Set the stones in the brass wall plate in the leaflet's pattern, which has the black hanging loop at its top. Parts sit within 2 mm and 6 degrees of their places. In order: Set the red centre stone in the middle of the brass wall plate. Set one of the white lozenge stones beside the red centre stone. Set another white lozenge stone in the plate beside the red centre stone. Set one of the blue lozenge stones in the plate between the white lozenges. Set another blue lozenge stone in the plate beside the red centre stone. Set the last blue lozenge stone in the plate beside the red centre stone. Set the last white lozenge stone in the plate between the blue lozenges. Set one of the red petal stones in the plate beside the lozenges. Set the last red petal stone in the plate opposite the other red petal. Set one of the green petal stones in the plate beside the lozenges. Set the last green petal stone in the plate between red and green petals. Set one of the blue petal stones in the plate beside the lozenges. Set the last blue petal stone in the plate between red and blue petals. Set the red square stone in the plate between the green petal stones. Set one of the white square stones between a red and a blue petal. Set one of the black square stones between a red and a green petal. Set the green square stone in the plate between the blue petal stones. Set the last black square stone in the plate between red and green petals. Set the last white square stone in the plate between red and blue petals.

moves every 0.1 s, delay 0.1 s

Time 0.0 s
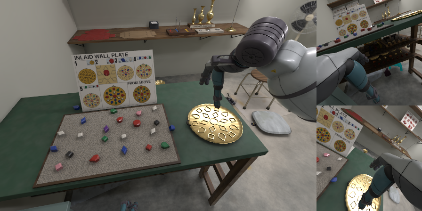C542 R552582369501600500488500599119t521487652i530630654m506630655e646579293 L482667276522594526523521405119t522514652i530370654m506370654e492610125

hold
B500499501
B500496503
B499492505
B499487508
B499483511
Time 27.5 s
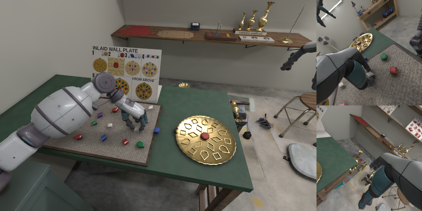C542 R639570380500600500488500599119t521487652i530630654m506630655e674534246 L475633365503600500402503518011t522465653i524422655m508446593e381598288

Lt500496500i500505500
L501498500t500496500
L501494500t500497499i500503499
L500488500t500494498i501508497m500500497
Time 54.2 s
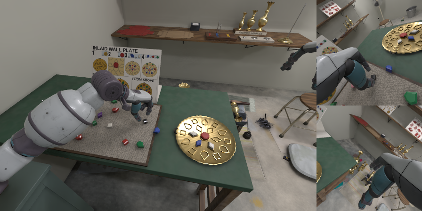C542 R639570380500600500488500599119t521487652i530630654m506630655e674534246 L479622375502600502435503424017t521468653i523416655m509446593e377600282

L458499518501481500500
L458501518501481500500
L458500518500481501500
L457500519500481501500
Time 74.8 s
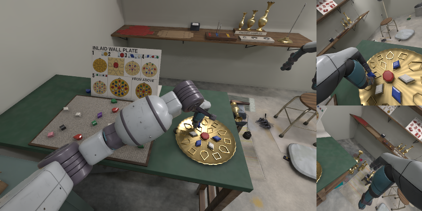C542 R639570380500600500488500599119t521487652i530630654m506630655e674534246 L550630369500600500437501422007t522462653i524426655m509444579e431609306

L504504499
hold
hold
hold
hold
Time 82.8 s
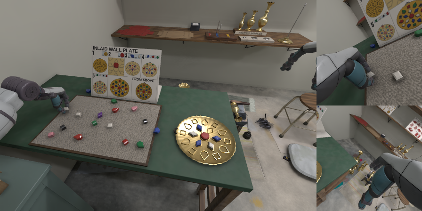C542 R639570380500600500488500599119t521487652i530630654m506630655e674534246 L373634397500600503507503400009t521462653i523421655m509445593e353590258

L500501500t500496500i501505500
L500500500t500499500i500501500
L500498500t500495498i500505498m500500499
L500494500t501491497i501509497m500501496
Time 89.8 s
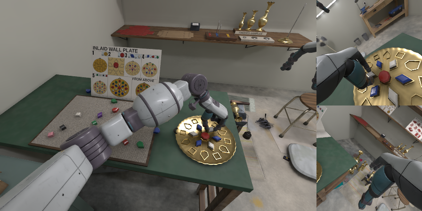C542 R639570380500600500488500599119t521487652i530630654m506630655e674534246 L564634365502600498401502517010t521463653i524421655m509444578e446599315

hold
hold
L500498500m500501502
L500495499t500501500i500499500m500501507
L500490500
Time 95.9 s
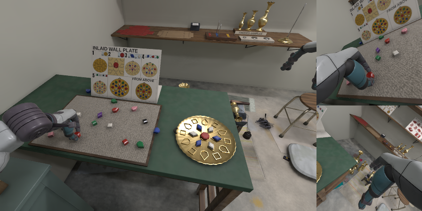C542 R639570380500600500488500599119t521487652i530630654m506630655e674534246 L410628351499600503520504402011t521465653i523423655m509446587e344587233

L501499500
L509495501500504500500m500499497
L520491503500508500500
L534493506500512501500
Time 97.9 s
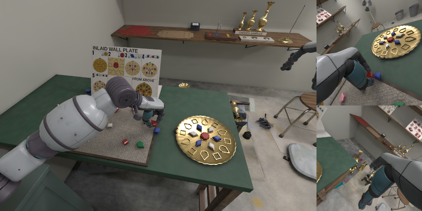C542 R639570380501600500488500599119t521487652i530630654m506630655e674535246 L504626367501600502415502447010t521464653i524423654m509445579e389603291

L552500508500519499500
L552500508500519500500
L553499508501519500500e544491529
L553499509501519500500e546489528
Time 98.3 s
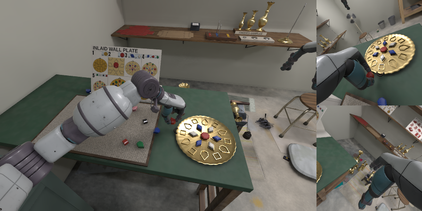C542 R639570380501600500488500599119t521487652i530630654m506630655e674535246 L524626370501600502405502470010t521464653i524423654m509445579e407601304

L552499509500519500500
L553500508500519500500
L552501508500519499500
L546504507501517499500
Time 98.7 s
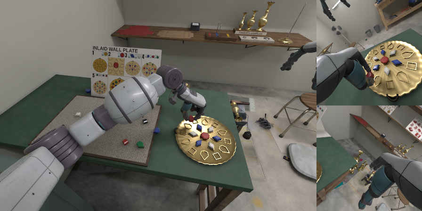C542 R639570380501600500488500599119t521487652i530630654m506630655e674535246 L546626374502600501400502498010t521464653i524423654m509445579e430596315

L538509506501514500500
L528510504501510500500
L519508503500507500500
L509506502
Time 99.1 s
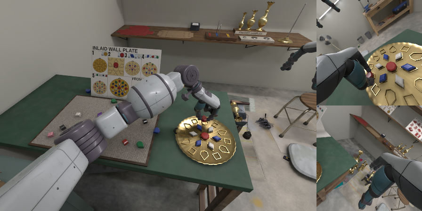C542 R639570380500600500488500599119t521487652i530630654m506630655e674534246 L559630376502600501401502515010t521464653i524423654m509445579e445594318

L504502501501501500500
L501501500t502491498i501508498
Lt502495499i501505499
Lt501496499i500504499m500500501
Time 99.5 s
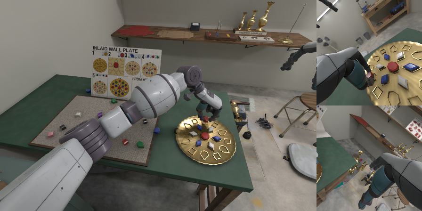C542 R639570380500600500488500599119t521487652i530630654m506630655e674534246 L560630377502600502401502516011t522465653i524423655m509445579e446594318

hold
Lm500500502
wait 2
L500502500499502499500
L499504500499504498500
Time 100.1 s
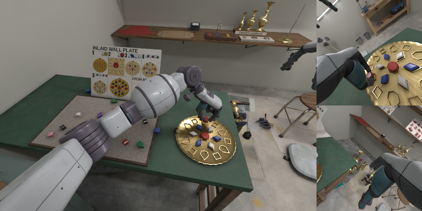C542 R639570380500600500488500599119t521487652i530630654m506630655e674534246 L560631377503600501401503517011t522465653i523423655m509445581e446594318

L500505501499504499500
L500505501
L500505500
L499505500
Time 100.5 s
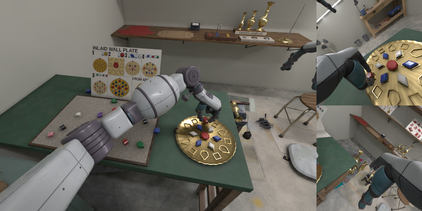C542 R639570380500600500488500599119t521487652i530630654m506630655e674534246 L560633377504600500402504520011t522465653i523423655m509445581e447595317

hold
L500501500t500497499i501503499m500500501
Lt500499500i500501500m500500501
L500501500t500501500i500499500m500500499
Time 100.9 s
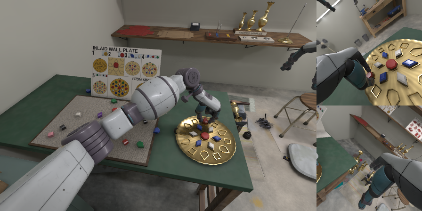C542 R639570380500600500488500599119t521487652i530630654m506630655e674534246 L560634377504600500402504520011t522465653i524422655m509445581e447595317

L500501500m500500499
Lt500501500i500499500
Lt500501500
hold
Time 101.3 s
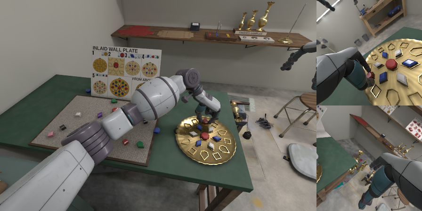C542 R639570380500600500488500599119t521487652i530630654m506630655e674534246 L560634377504600500402504520014t522467653i523421655m509445580e447595317

hold
L500497500
L500494500t500499500i499499500m500500502
L500490500i499497500m500499504
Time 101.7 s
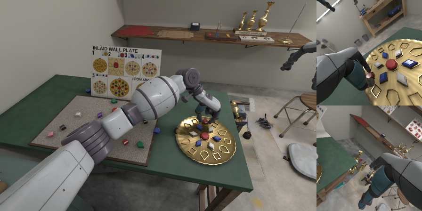C542 R639570380500600500488500599119t521487652i530630654m506630655e674534246 L560633377504600500402504520014t522467653i523421655m509445581e447595317

L499487500m499499505
L494483501500497500500m499501508e489493503
L487482502500493500500t500501501i500498500m500501505e481494502
L478482503500488500500t500504501i500496500m500500503e472498499
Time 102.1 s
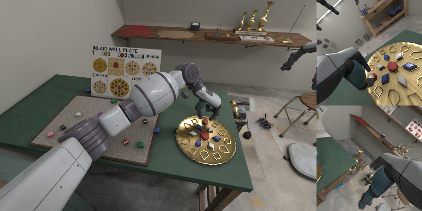C542 R639570380500600500488500599119t521487652i530630654m506630655e674534246 L558626377504600501401503516015t522466653i523418655m508445589e443592318

L471484505499484499500m500500503e466502495
L467490505499482499500m500500503
L466497505500481500500
L466500505500480500500m500500502
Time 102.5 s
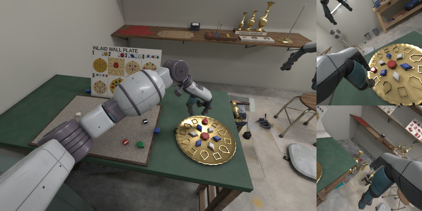C542 R639570380500600500488500599119t521487652i530630654m506630655e674534246 L545622379504600502401504490020t522470654i523414655m509445592e429594315

L466500505500480500500
L465500506500481500500
L465501505500481500500
L465501505500481500500
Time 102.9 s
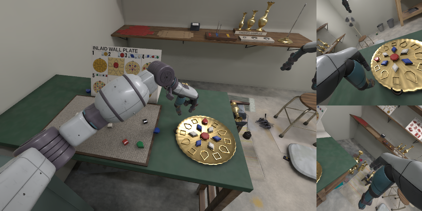C542 R639570380500600500488500599119t521487652i530630654m506630655e674534246 L530622381503600502408504462020t522470654i523414655m509445593e415597310

L466500505500481500500
L466500505500481500500e474502487
L466500505500481500500
L466500506500481500500
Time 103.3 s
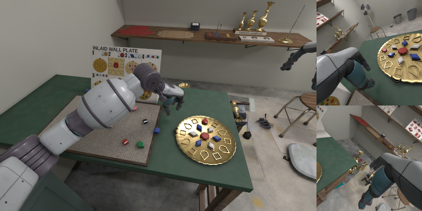C542 R639570380500600500488500599119t521487652i530630654m506630655e674534246 L515622384503600503422504437020t522470654i523414655m509445593e404599304

L466501505500480500500
L466500505500480500500
L466500506500481500500
L466500506500481501500
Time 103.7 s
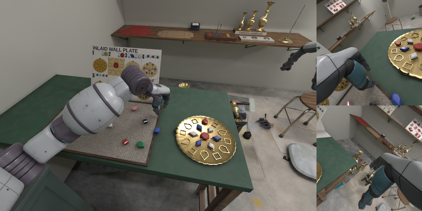C542 R639570380500600500488500599119t521487652i530630654m506630655e674534246 L500622386502600503444504417020t522470654i523414655m509445593e396601297

L466500505500481501500
L466500505500481501500e486500491
L466500505500481500500e487500492
L466500506500480500500e490501492
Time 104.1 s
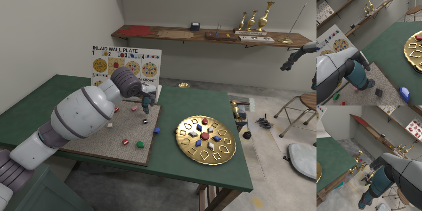C542 R639570380500600500488500599119t521487652i530630654m506630655e674534246 L486622388501600504469504405020t522470654i523414655m509445593e390602293

L466501506500480501500
L467500505500481501500
L466500505500481501500
L466500505500481501500
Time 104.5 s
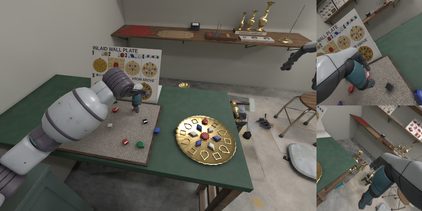C542 R639570380500600500488500599119t521487652i530630654m506630655e674534246 L471622390500600504498504400020t522470654i523414655m509445593e387603289

L466500505500480500500e495499496
L466500506500480500500e495498497
L466500506500481501500
L466503505499481501500
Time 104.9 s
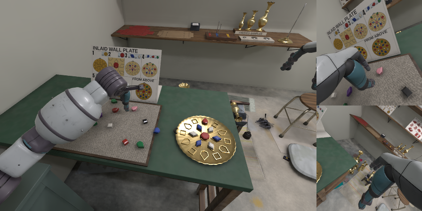C542 R639570380500600500488500599119t521487652i530630654m506630655e674534246 L456622392500600504527504404020t522470654i523414655m509445593e385603287

L467505506499481501500
L470509505500483501500
L475513504500486501500
L482513503500489501500
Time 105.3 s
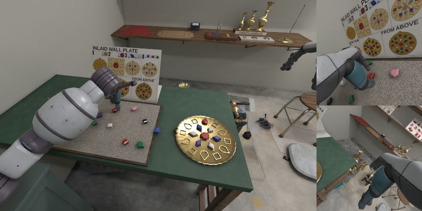C542 R639570380500600500488500599119t521487652i530630654m506630655e674534246 L443625394499600503550503413020t522470654i523414655m509445593e384605286

L488510502500493501500e500500500
L494506501500496501500
hold
L500501500
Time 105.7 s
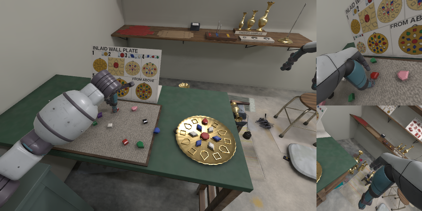C542 R639570380500600500488500599119t521487652i530630654m506630655e674534246 L440628395498600503556504417020t522470654i523414655m509445593e384605285

hold
hold
L499503501
L498506501
L498509501
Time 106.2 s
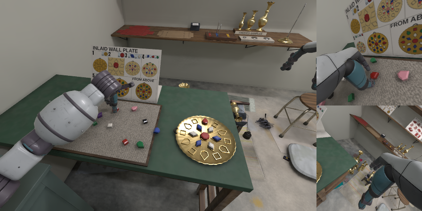C542 R639570380500600500488500599119t521487652i530630654m506630655e674534246 L439630395498600503556504417020t522470654i523414655m509445593e384606285

L499511501
L500510500
L500507500t500496500i500503500
L500503500t500493500i500506500
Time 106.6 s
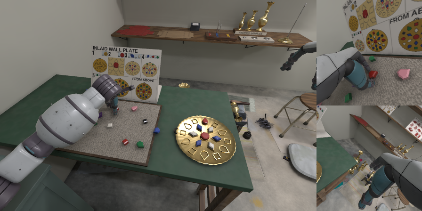C542 R639570380500600500488500599119t521487652i530630654m506630655e674534246 L439633395498600503556504417020t522469654i523414655m509445593e385607284

L500502500
Lt500494500i501506500
Lt500493499i501506500
Lt500493499i501506500
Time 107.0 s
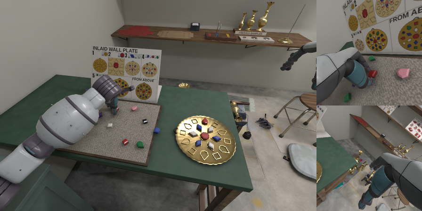C542 R639570380500600500488500599119t521487652i530630654m506630655e674534246 L439633395498600503556504417010t522464654i524421655m509445593e385607284

L500501501t500498499i500502499
L500498500t500494498i500505498m500501499
L500494500t501489497i501509497m500501496
L500488500t501486497i502512497
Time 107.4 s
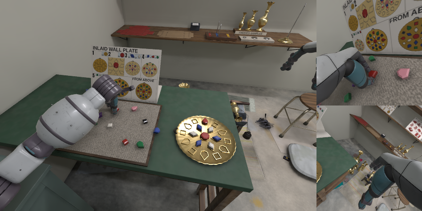C542 R639570380500600500488500599119t521487652i530630654m506630655e674534246 L439632395498600503556504417008t521462653i523422655m509446592e385607284

L500485500t501491498i501509498m500500496
L500489500t501495499i501506499m500500496
L500496500499499500500m500500496
Lm500500496
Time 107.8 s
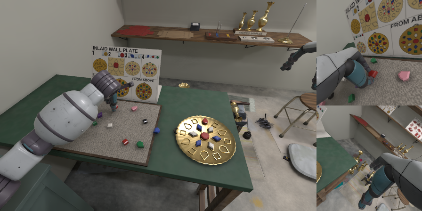C542 R639570380500600500488500599119t521487652i530630654m506630655e674534246 L439628395498600502557503418008t521462653i524422655m509446586e385606285

Lm500500496
L501498500500501500500
L505494497500504500500
L512491493501508500500e494495499
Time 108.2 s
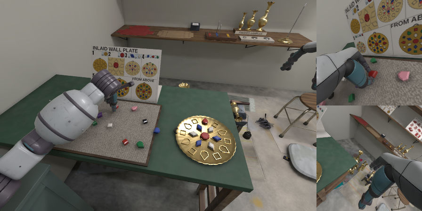C542 R639570380500600500488500599119t521487652i530630654m506630655e674534246 L441627394498600502553503416008t521462653i524422655m509446583e385605285

L520493489501512500500
L526497485500516500500
L529500483499518499500m500499499
L530500483500519499500t501493498i501507498
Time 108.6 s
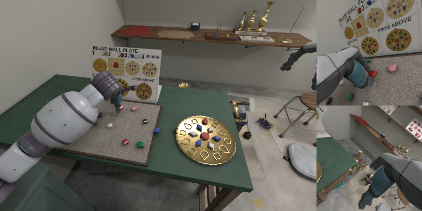C542 R639570380500600500488500599119t521487652i530630654m506630655e674534246 L450626389498600503535504407008t521462653i524422655m509446582e382605284

L531500483500520499500t501492498i501508498m500499498
L531501482500520499500t501491498i501509497m500499498e495499496
L531501482500520499500t501489497i501510497m500500498
L531500482499520499500t501488497i502511497m500500498
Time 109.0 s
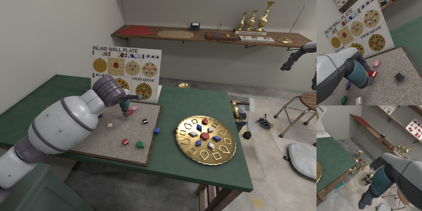C542 R639570380500600500488500599119t521487652i530630654m506630655e674534246 L465626381500600504503504400008t521462653i523423655m509444580e381605282

L532500482499520499500i502512497
L532500483500519499500
L532501483500520499500
L532500483499520498500
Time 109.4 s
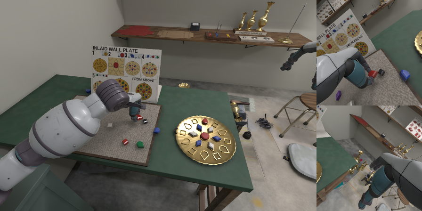C542 R639570380500600500488500599119t521487652i530630654m506630655e674534246 L477626374501600504478504402008t521462653i524423655m509444579e381605282

L532500482499520498500
L532500482499520499500e503497506
L532500482499520499500e504496508
L532499483499519499500
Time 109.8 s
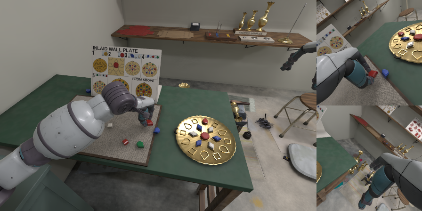C542 R639570380500600500488500599119t521487652i530630654m506630655e674534246 L491625367503600502451503413008t521462653i524423655m509444579e383604285

L532500483499520499500
L531500483499520499500
L531500483499520499500
L532500483499520499500
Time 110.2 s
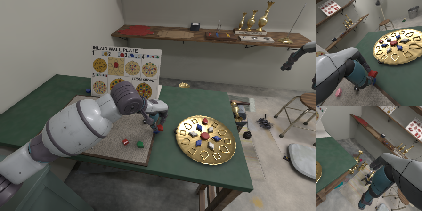C542 R639570380500600500488500599119t521487652i530630654m506630655e674534246 L504625359503600501428503431008t521462653i524423655m509444579e387604289

L533500483499520499500
L532501483499519499500
L532500483499519499500
L532500483499520500500
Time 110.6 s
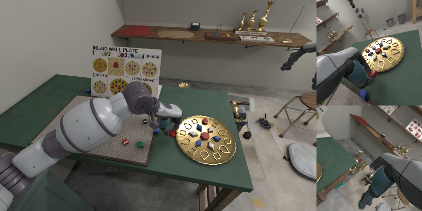C542 R639570380500600500488500599119t521487652i530630654m506630655e674534246 L518625352504600499411503454008t521462653i524423655m509444579e394604294

L532500483499520500500
L531500483499519499500
L531499483499519499500
L532500483500520500500t502490498i501510497
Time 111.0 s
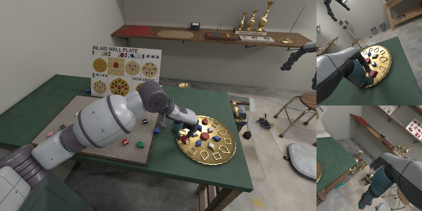C542 R639570380500600500488500599119t521487652i530630654m506630655e674534246 L531625345504600497402503481008t521462653i524423655m509444579e404603301

L532500483500520500500t502488497i501511496
L531501483499519500500
L528504485499517500500
L524510487499514500500e523499508
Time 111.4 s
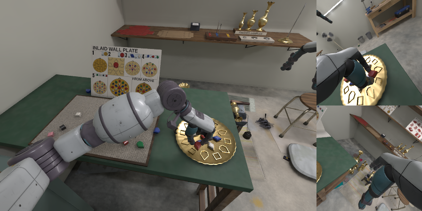C542 R639570380500600500488500599119t521487652i530630654m506630655e674534246 L544626338503600496400503509008t521462653i524423654m509444579e417602307

L517512490499510500500
L511509494500507500500
L505507496500504500500t502490498i501509498
L503503499t502493499i501506499
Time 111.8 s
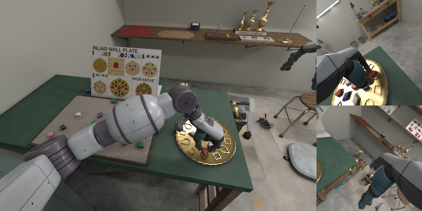C542 R639570380500600500488500599119t521487652i530630654m506630655e674534246 L550631335502600495402503521008t522462653i524423654m509444579e422603308

Lt502494499i501505499m500500501
Lt501495499m500500502
hold
Lm500500502
hold
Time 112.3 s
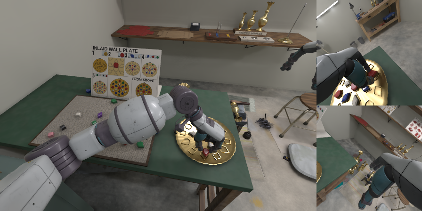C542 R639570380500600500488500599119t521487652i530630654m506630655e674534246 L550631335502600495402503521008t522462654i524422655m509445581e422603308

hold
L500501500499502500500
L500503501498503501500
L500504501
L500505501499501501500
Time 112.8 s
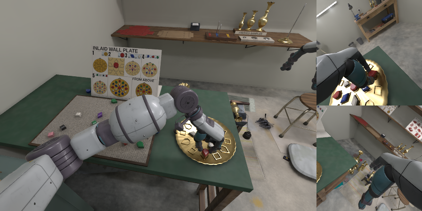C542 R639570380500600500488500599119t521487652i530630654m506630655e674534246 L550632335501600493403503523008t522462654i524422655m509445581e423603309

L500506500
L500504500
L500503500
Lt500496499i500504499
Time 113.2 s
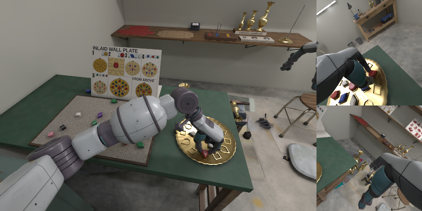C542 R639570380500600500488500599119t521487652i530630654m506630655e674534246 L550634335501600493403502524008t522462654i524422655m509445581e424603309

Lt500499500i500501500
L500501500t500501500i500499500
hold
Lt500501500i500499500
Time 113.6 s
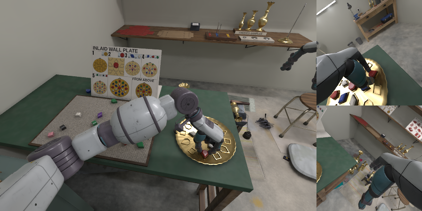C542 R639570380500600500488500599119t521487652i530630654m506630655e674534246 L550634335501600493403502524011t522464654i524421655m509445581e424604308

Lt500501500i500499500
Lt500503500i499497500
Lt500504500i499496500
Li500498500m500500503
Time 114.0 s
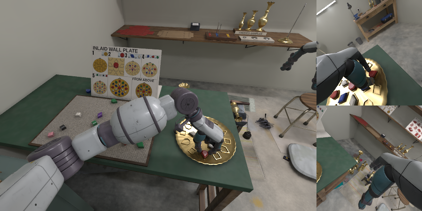C542 R639570380500600500488500599119t521487652i530630654m506630655e674534246 L550634335501600493403502524014t522466654i523418655m509445581e424604308

Lt500501500i500499500m500501506
Lm500499505
Lt500499499m500498505
L500497500m500500503
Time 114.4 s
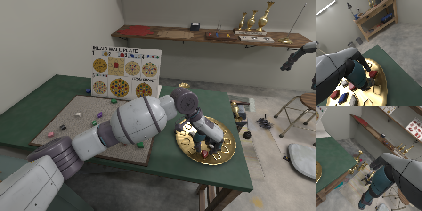C542 R639570380500600500488500599119t521487652i530630654m506630655e674534246 L550634335501600493403502524016t522467654i523417655m509444587e424604308

L500494500m500500503
L500490500
L499487500m499500502
L494483504500497500500
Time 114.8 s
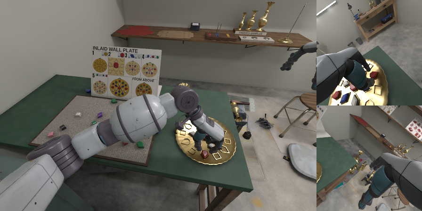C542 R639570380500600500488500599119t521487652i530630654m506630655e674534246 L550630335501600493403502524015t522466653i523417655m509444590e424602309

L488482508500492500500t499502500i499499499m500501502
L480482514500488500500t499504500i499496499
L474484517500485500500i499496500
L470489520500483499500m500501501
